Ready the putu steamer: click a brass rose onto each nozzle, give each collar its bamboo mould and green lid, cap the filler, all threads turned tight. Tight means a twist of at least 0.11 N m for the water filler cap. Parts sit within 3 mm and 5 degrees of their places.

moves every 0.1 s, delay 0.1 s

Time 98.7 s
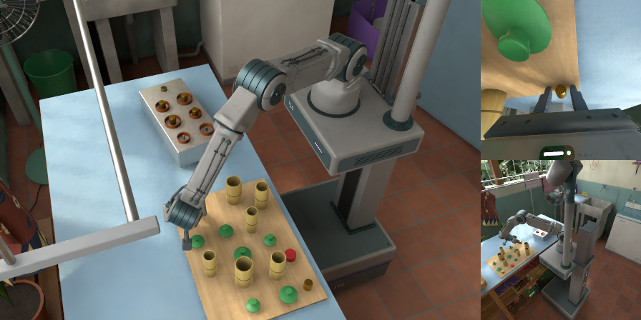C548 R459773446486577563402500479036e512670457

hold
hold
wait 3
R500491506
R499482513498500500500
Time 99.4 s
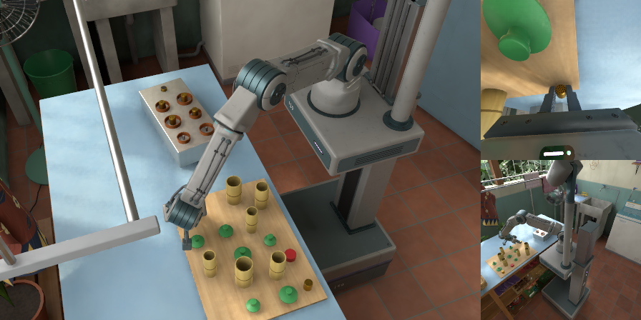C548 R459773446486577563402500479021e512670457

R499476524485503497500
R499478532472507495500
R499479537464509494500
R499481538463509495500
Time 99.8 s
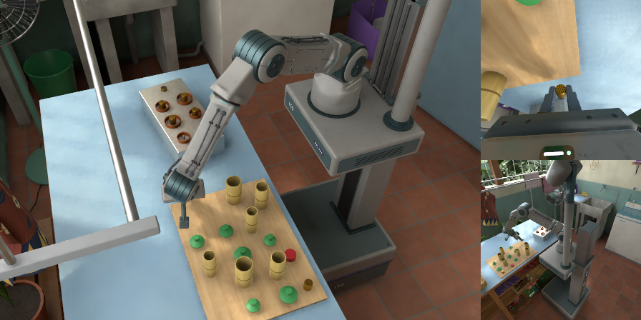C548 R459765454491587548402500482021e510653469

R499482537464509496500
R498482537464509497500e494467587
R497483535466508498500e497477583
R496484533468507499500e498488582
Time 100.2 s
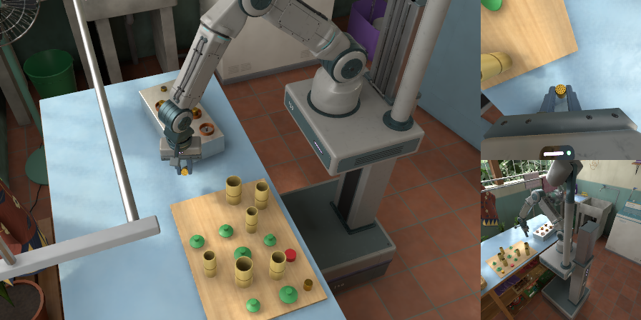C548 R458758470500600500400500495021e506634504

R496485532470507500500e499497584
R495485532470507501500e502506587
R495485532470507502500e505514588
R494485534468507503500e509524592
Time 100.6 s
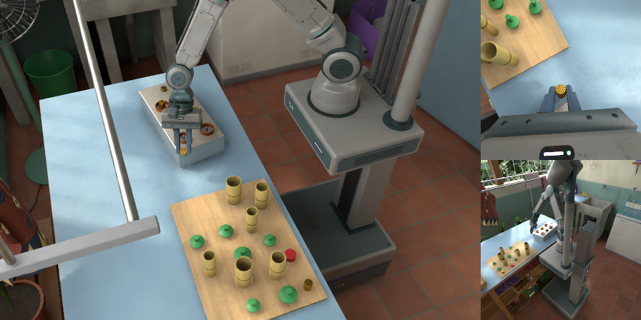C548 R457752483498591459400500504021e505631537

R494485537466508504500e514534594
R494490535474506503500
R496498528487503502500
R498503514
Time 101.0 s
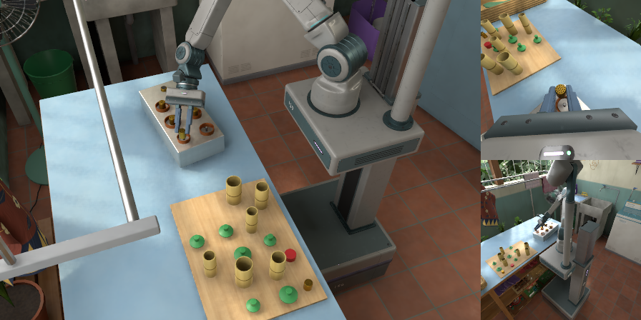C548 R455747498490567426401500514021e510642571

hold
hold
R500500500
hold
